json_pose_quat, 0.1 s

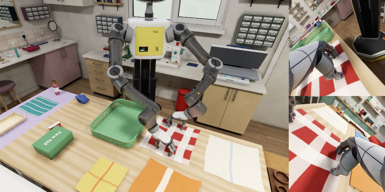R 769 5 877, 2 2 -100, 57 82 3, 62, tips 12 12 134, 25 90 135, 7 89 135, -11 90 131. L 589 130 876, -2 -2 -100, 57 82 -3, 62, tips 12 -11 134, 25 -90 135, 7 -89 135, -11 -90 131. Base. Camera 1380 -205 1658, -83 12 -55, 13 99 2
{"right": {"position": [0.769, 0.005, 0.877], "rotation": [0.005, 0.301, 0.954, 0.013], "gripper": 0.062, "thumb": [0.012, 0.012, 0.134], "index": [0.025, 0.090, 0.135], "middle": [0.007, 0.089, 0.135], "ring": [-0.011, 0.090, 0.131]}, "left": {"position": [0.589, 0.130, 0.876], "rotation": [0.004, -0.299, -0.954, 0.013], "gripper": 0.062, "thumb": [0.012, -0.011, 0.134], "index": [0.025, -0.090, 0.135], "middle": [0.007, -0.089, 0.135], "ring": [-0.011, -0.090, 0.131]}, "base": [0.000, 0.000, 0.000]}

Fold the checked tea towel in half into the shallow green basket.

{"right": {"position": [0.768, 0.004, 0.871], "rotation": [0.006, 0.301, 0.954, 0.013], "gripper": 0.061, "thumb": [0.012, 0.013, 0.134]}, "left": {"position": [0.588, 0.130, 0.872], "rotation": [0.005, -0.300, -0.954, 0.012], "gripper": 0.061, "thumb": [0.012, -0.013, 0.133], "middle": [0.007, -0.090, 0.135], "ring": [-0.011, -0.091, 0.131]}}
